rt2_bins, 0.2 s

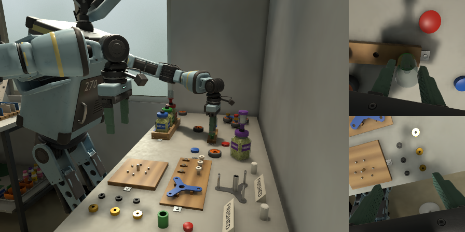R 388 -392 265, -1 1 -100, 0 -100 -1, 80. L 603 199 75, 0 -1 -100, -13 -99 1, 37. Base. Camera 706 -1026 494, -23 93 -28, 97 24 0

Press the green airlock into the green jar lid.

0 128 128 128 128 128 128 70 128 128 128 128 128 128 202 128 128 128
